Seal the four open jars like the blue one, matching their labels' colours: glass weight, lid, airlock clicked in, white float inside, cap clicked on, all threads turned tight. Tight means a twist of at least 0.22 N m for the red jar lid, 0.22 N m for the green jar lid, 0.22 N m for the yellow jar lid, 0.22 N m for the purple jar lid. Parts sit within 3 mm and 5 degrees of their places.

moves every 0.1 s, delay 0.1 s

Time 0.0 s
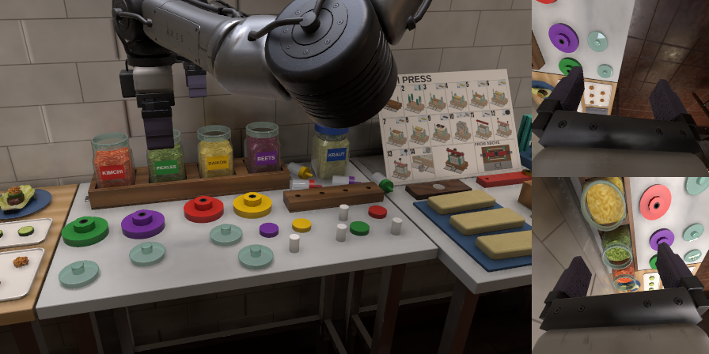C526 R458562493500600500523500403094e532543513 L457559408500600500523500403094e514518351

hold
R500497500 L500497500
R500490500e500491500 L500490500e500491500
R500481500e500482500 L500482500e500482500
R499476500e499477500 L500476500e500477500
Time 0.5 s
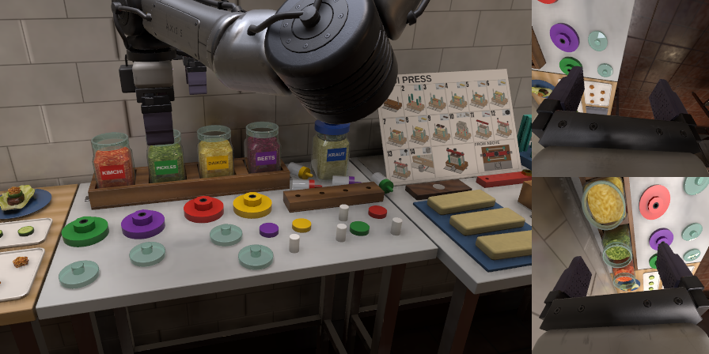C526 R458558493500600500523500403094e532540513 L457555408500600500523500403094e514515350

R500476500e499478500 L500476500e499478500
R500478500e500479500 L500478500e500479500
R500485500e502479500 L500485500e501480501
R500494500 L500493500
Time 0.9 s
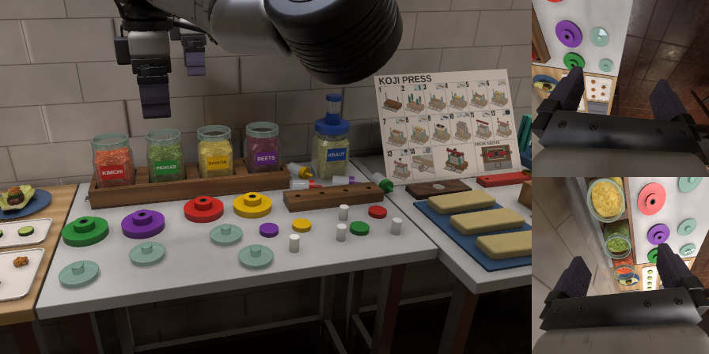C526 R458549493500600500523500403094e532531513 L457546408500600500523500403094e514506350

hold
hold
hold
hold
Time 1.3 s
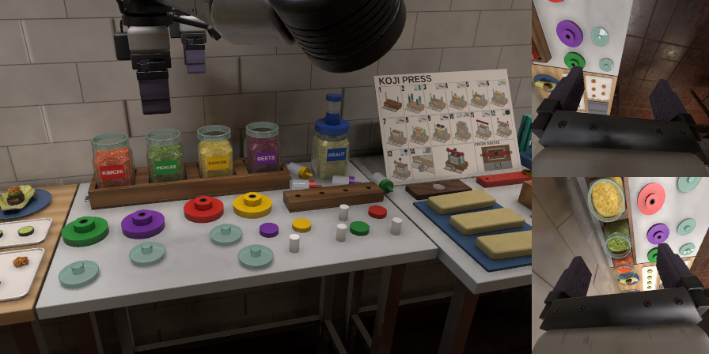C526 R458549493500600500523500403094e532530513 L457545408500600500523500403094e514505351

L500500500
R504502499
R513506496
R526511492501499500500
R537514488502499500500
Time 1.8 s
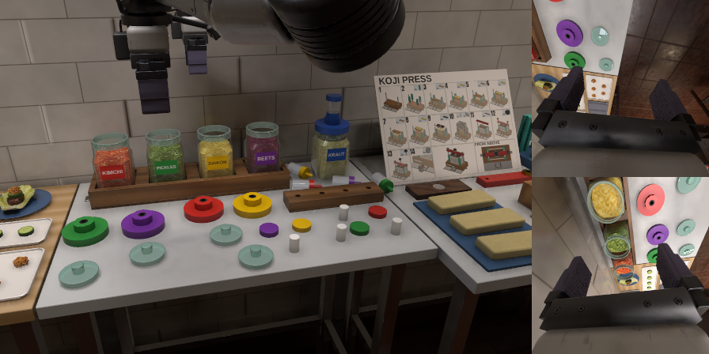C526 R461551492500600500523500403094e538530513 L457545408500600500523500403094e514505351

R546515486
R552514484
R556511484e556490495
R554507485e554487494
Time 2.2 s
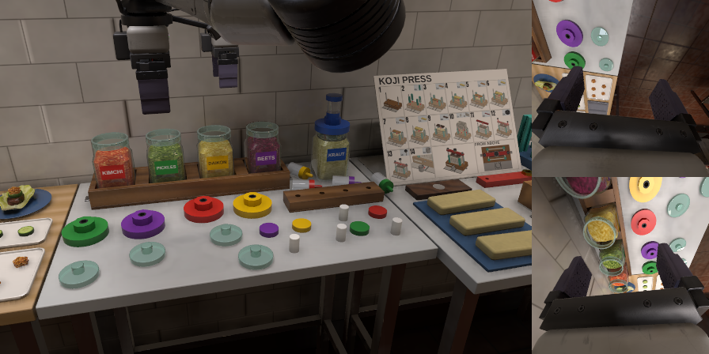C526 R481557486500600502523502403094e559528512 L457545408500600500523500403094e514505351

R548503487499500499500e548486496
R539500489
R528498492499501500500
R516498495
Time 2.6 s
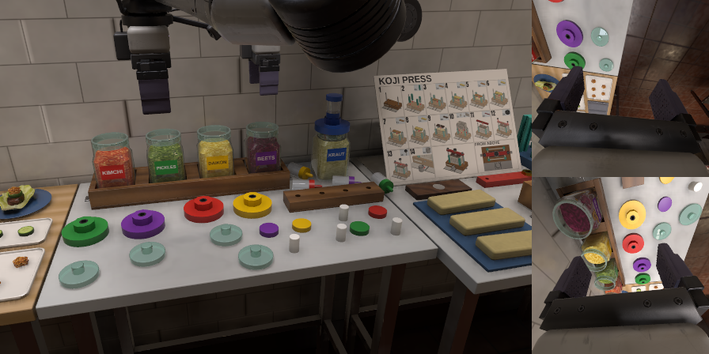C526 R500558481500600501523501403094e576522511 L457545408500600500523500403094e514505351

R507499499
hold
hold
hold
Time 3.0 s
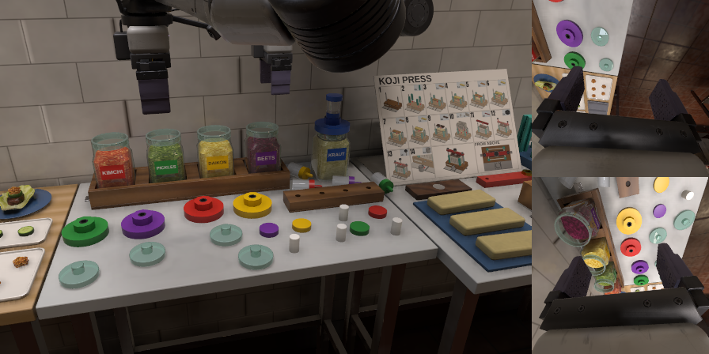C526 R503557480500600500523500403094e578521511 L457545408500600500523500403094e514505351

R502492496499491500500 L507499495
R505483491499482500500 L515497490
R510479485500473500500 L523495485
R512479481500466500500 L527494481
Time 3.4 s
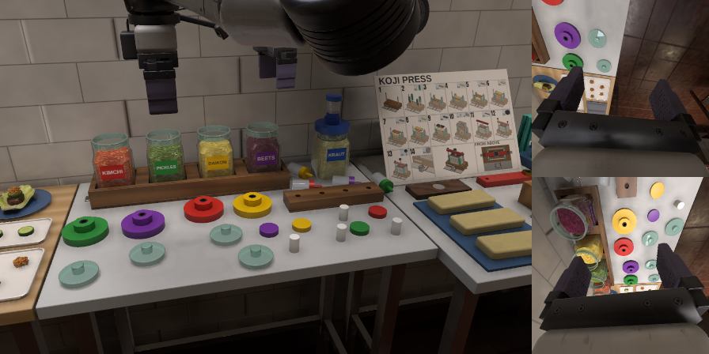C526 R505551476500600500544500410094e575522515 L462544405500600500523500403094e519505346

R513482479500463500500 L530495479
R513485479500462499500 L531496479
R514487480500463499500e480505508 L530497480
R514488479500464500500e506501482 L530498480
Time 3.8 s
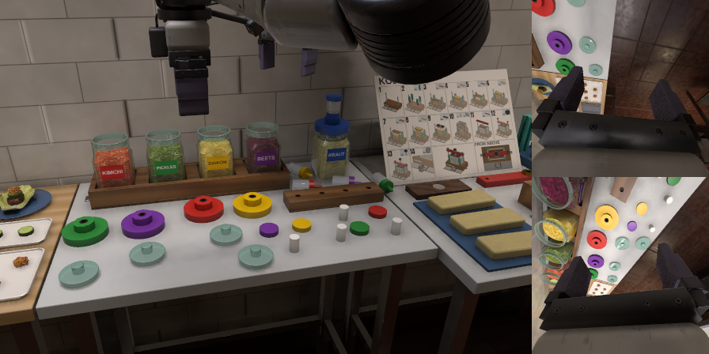C526 R511544468500600500585500447094e566524522 L475542396500600500523500403094e530504335

R515489477499464500500e529496459 L530501480
R517491474499464499500e532492456 L530503479
R514496478500469500500e521493472 L522506485
R511503483500477500500e507497491 L514509491
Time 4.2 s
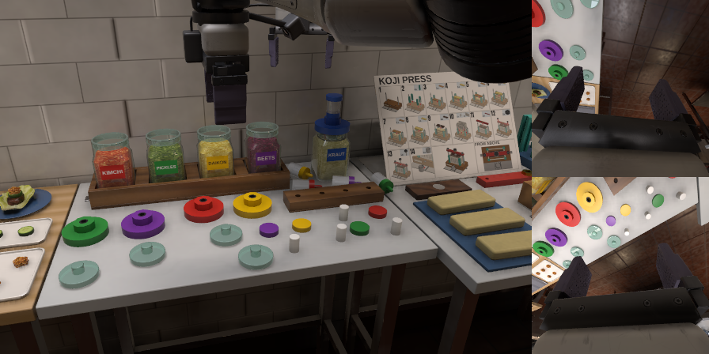C526 R517541458500600499600500495094e577522507 L487543388500600500523500403094e541501327

R506504491500488500500 L507508496
R502502497500496500500
hold
L500500500
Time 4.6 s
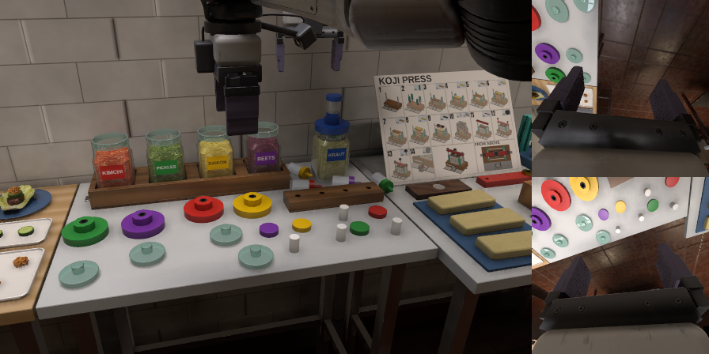C526 R519542455500600500600500506094e576522507 L488545387500600500523500403094e543501326

hold
B500500497
B500500490
B500500481
B500500473
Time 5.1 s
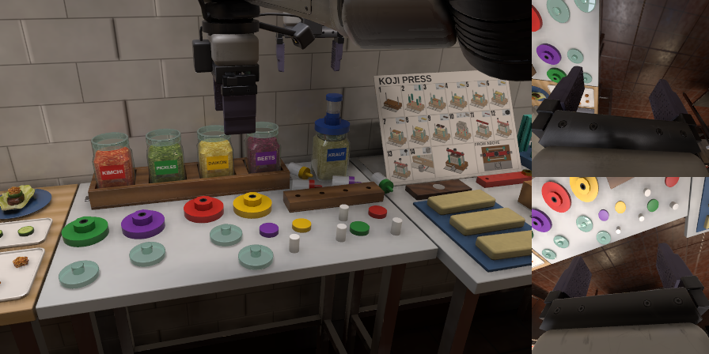C526 R519542457500600499600500503094e578522507 L487545389500600500520500402094e540501326

B500500465
B500500458
B500500451
B500500444
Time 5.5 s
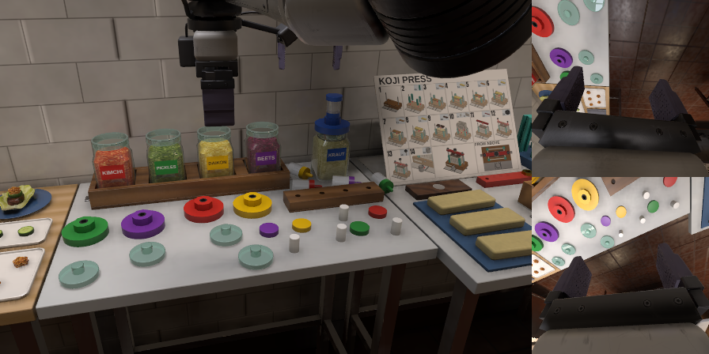C526 R520542462500600499600500491094e585522504 L480545398500600500508500400094e525501330

B500500438
B500500433
B501500428
B501500424
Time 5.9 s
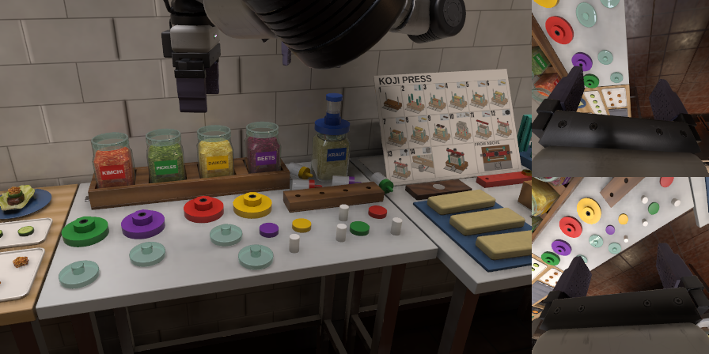C526 R523542469500600499596499471094e595522499 L471545415500600500489500401094e502501339

B500500421
B500500418
B500500416
B500500415
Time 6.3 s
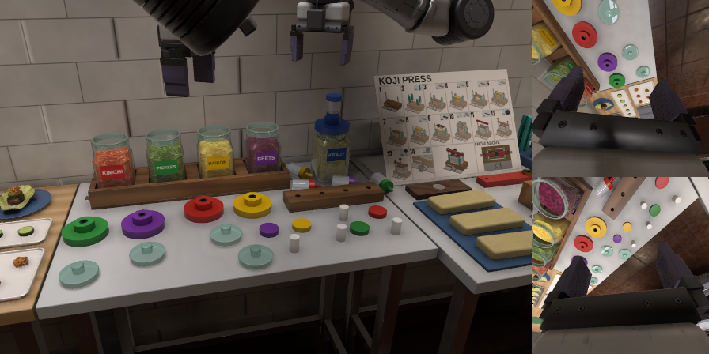C526 R529542478500600499586500449094e605522489 L465545437500600500465500406094e477501357

B500500415
B500500415
L500500500 B500500416
B500500418
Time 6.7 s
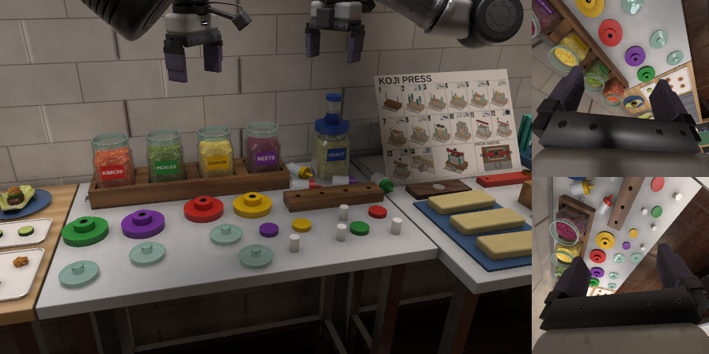C526 R537542485500600499571500429094e614522477 L465545462500600500443500418094e457501380

B500500422
B500500426
B500500430
B500500434
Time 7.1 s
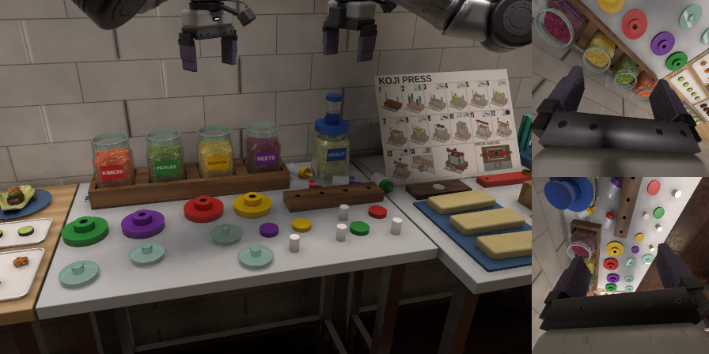C526 R545542490500600499553500415094e618522464 L470545482500600500426500433094e444501405

B500500440
B500499447
B500499454
B499500461
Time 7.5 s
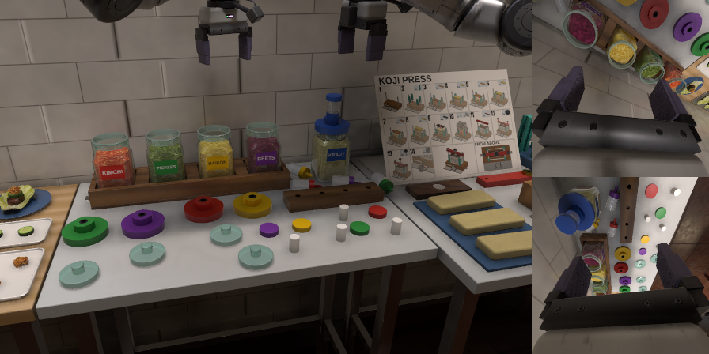C526 R552542492500600499539500408094e620522455 L477545497500600500416500445094e439501425

B499500468
B500500476
B501500484
B500500492
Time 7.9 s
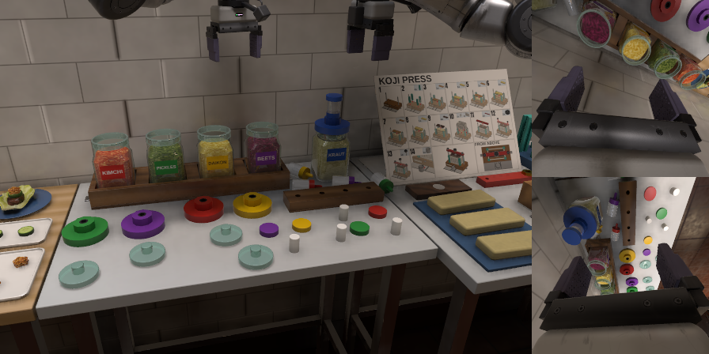C526 R555542492500600499532500405094e620522451 L481545503500600500412500452094e437501434

hold
hold
hold
hold
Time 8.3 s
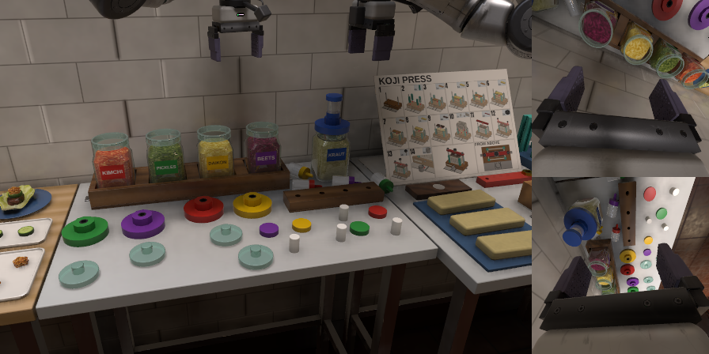C526 R555542492500600499532500405094e620522450 L481545503500600500412500452094e437501434

hold
R500501500 L500501500
R500506500e500506500 L500506500e500506500
R500515500e500515500 L500515500e500515500
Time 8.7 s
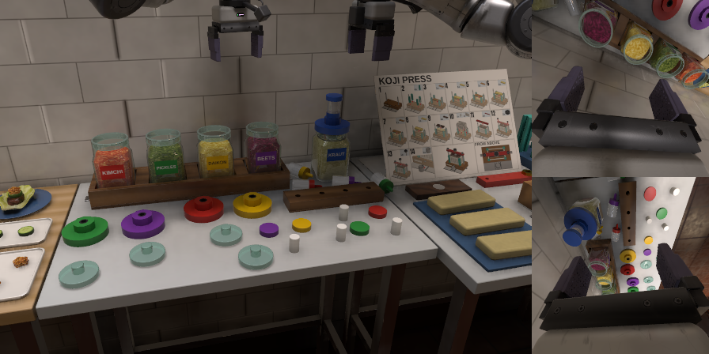C526 R555543492500600499532500405094e621523450 L481546503500600500412500452094e437502434

R500522500e501521500 L500523500e500522500
R500525500e502522500 L500525500e501523499
R500525500e502521500 L500525500e501522499
R500522500e501521500 L500522500e500521500
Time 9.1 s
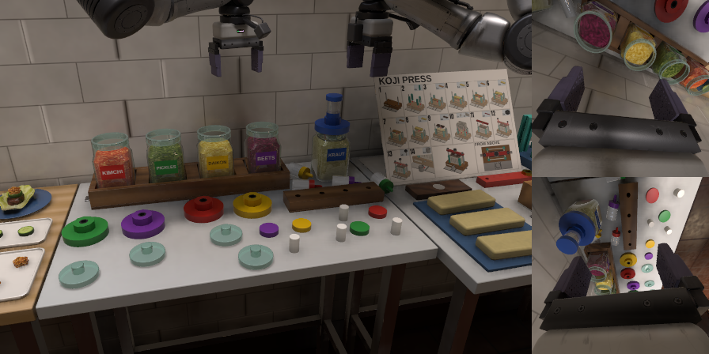C526 R555553492500600499532500405094e621532450 L481557503500600500412500452094e437511434

R500515500e497521500 L500514500e498519501
L500505500
hold
hold
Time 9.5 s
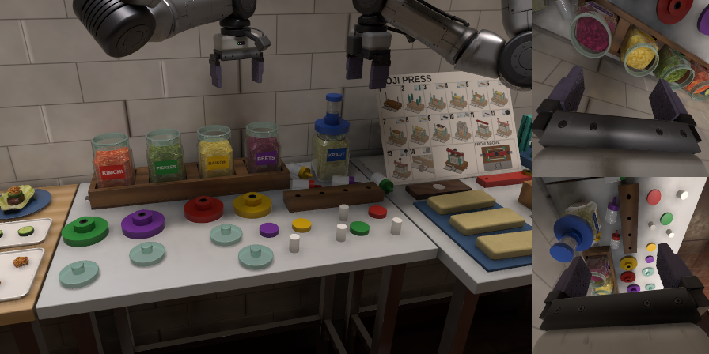C526 R555557492500600499532500405094e620537450 L481560503500600500412500452094e437516435

hold
hold
L492503489500500500460
L482506475500500500460
L472509461500501500460
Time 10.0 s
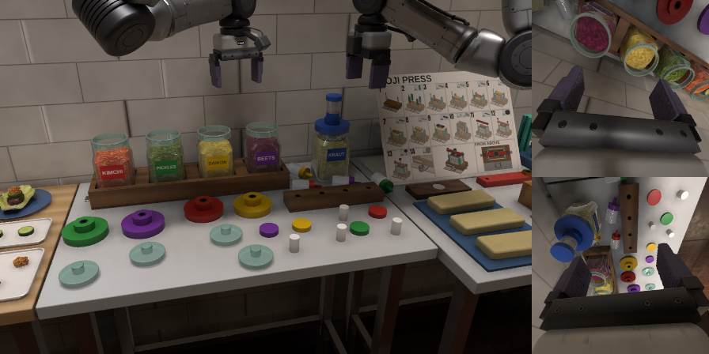C526 R556557493500600499532500405094e620537450 L479561500500600500412500452094e435514429

L467512454
L464514450500501500460
L464514449500501500460
L464515449500501500464
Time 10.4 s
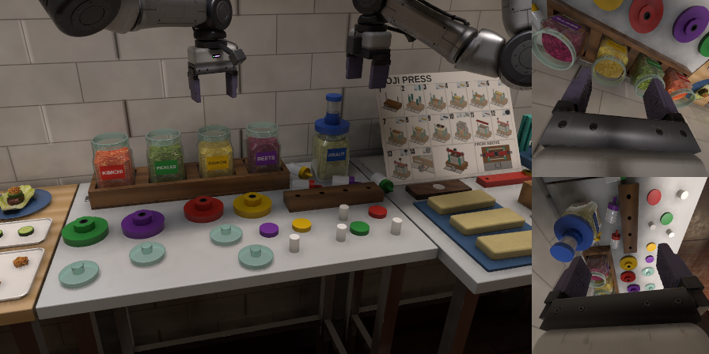C526 R555557492500600499532499405094e620537450 L465566481500600500411500454065e427499408

L464516450500501500500
L464517450500502500500
L465517451
L465519451500501500500
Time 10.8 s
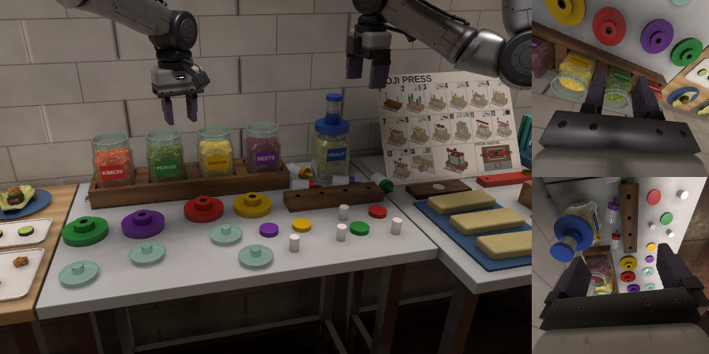C526 R555557492500600499532499405094e620537450 L450573460500600500410500456034e424481394

L465520451499501500500
L465521451499502500500
L466523452
L467526453500501500500
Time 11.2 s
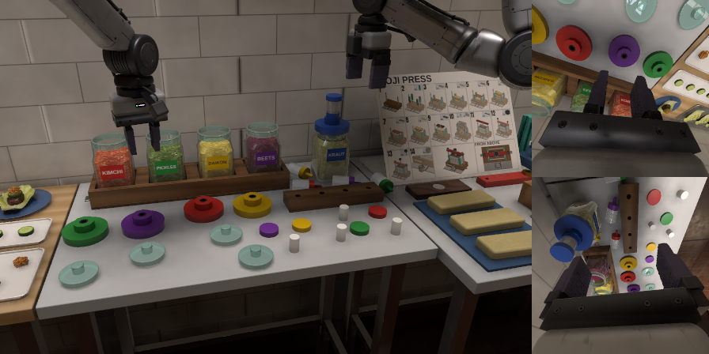C526 R555557492500600499532500405094e620537450 L435582439500600500409500458034e423471390

L467528454
L468531455500501500500
L469535457500502500500
L473540462
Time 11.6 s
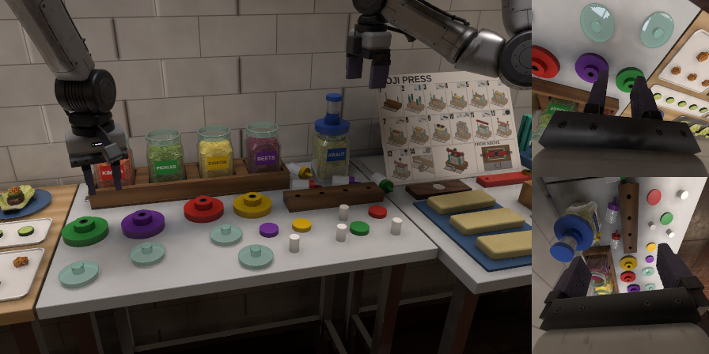C526 R555557492500600499532500405094e620537450 L421594419501600500409500459034e424474389

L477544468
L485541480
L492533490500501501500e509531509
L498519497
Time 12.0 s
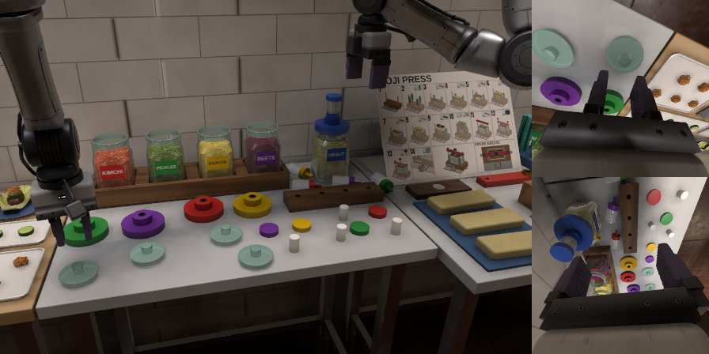C526 R555557492500600499532500405094e620537450 L412611408500600500408500460034e428488391

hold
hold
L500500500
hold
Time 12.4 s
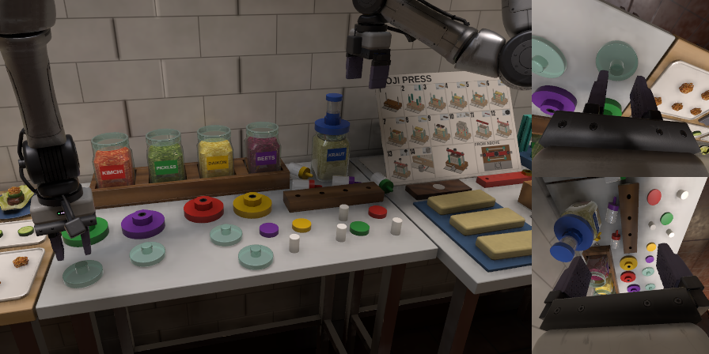C526 R555557492500600499532500405094e620537450 L412614407500600500408500460034e429490392

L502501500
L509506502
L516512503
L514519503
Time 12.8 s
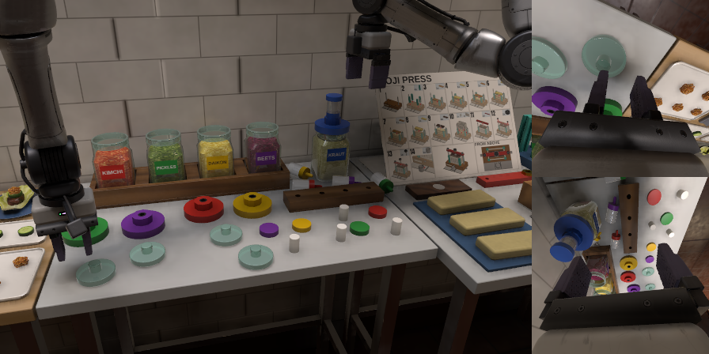C526 R555557492500600499532500405094e620537450 L414616408500600500408500460034e430492392

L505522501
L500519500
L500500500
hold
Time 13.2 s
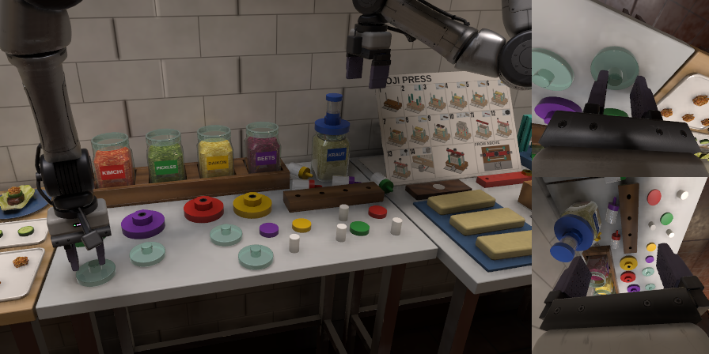C526 R555557492500600499532500405094e620537450 L416621408500600500408500460034e432496393

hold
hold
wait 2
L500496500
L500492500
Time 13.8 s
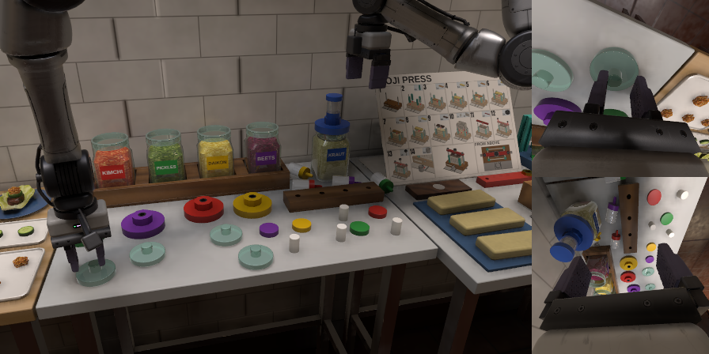C526 R555557492500600499532500405094e620537450 L417621408500600500408500460034e431496393

L501487500
L504485500
L505488500
L505493501
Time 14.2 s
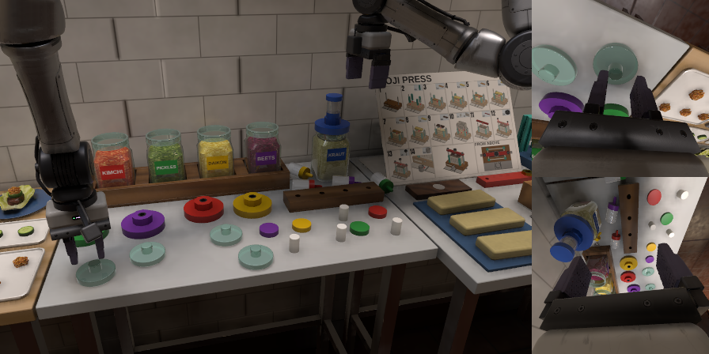C526 R555557492500600499532500405094e620537450 L418616408500600500408500460034e430490391

L504497502
L502499501
hold
hold
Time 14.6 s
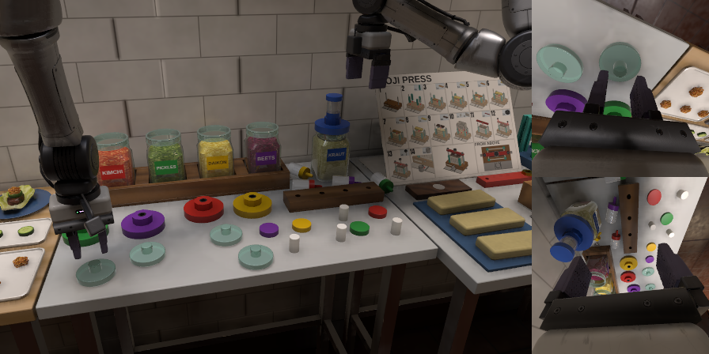C526 R555557492500600499532500405094e620537450 L419615409500600500408500460034e429489390

L500508500
L501517499
L502521500
L500520500
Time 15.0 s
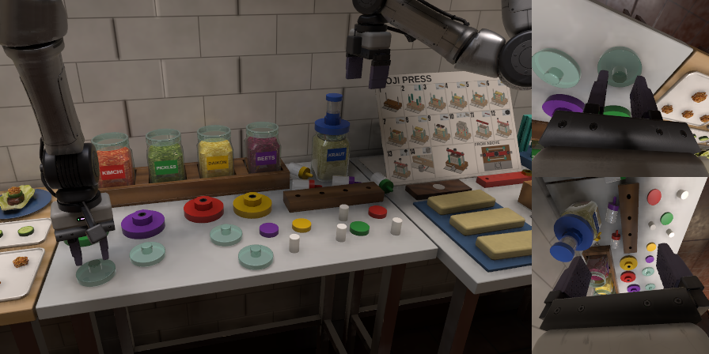C526 R555557492500600499532500405094e620537450 L419620408500600500408500460034e431495392

L499515500
L500511500
hold
hold
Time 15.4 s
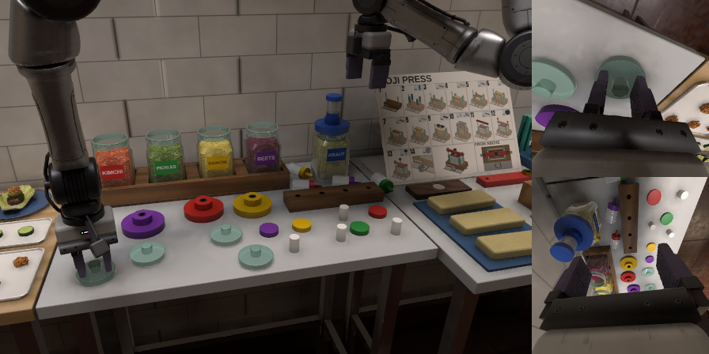C526 R555557492500600499532500405094e620537450 L419625409500600500408500460034e433500394

L499500500
hold
hold
L500500500500500500482
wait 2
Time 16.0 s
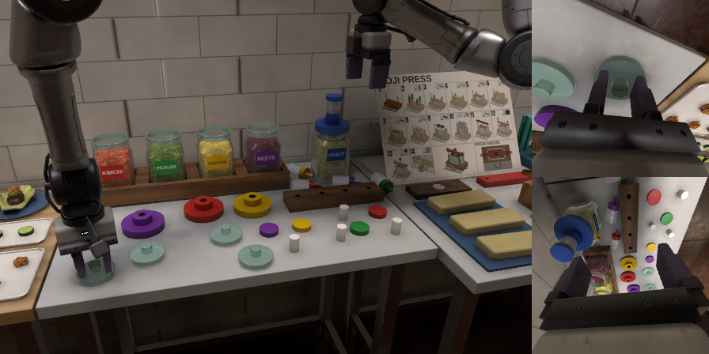C526 R555557492500600499532500405094e620537450 L419625408500600500408500460034e434500394

hold
hold
hold
L500499500
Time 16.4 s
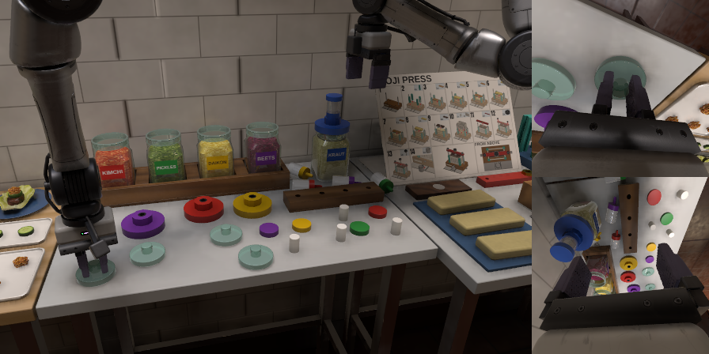C526 R555557492500600499532500405094e620537450 L419625408500600500408500460021e434500394

L500492500
L499482501
L497467508
L496455518
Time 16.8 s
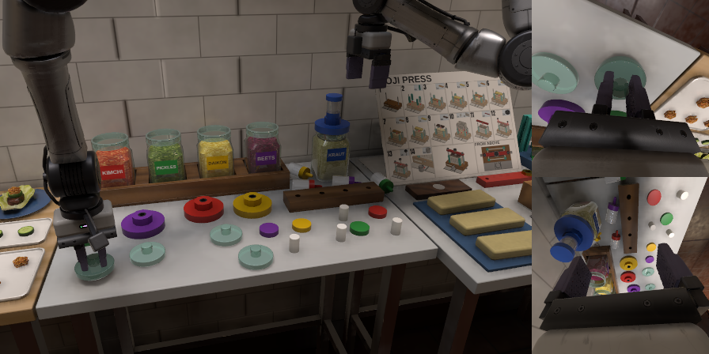C526 R555557492500600499532500405094e620537450 L419618410500600500408500460021e430493391

L494452532
L492455541
L492460548
L491464551
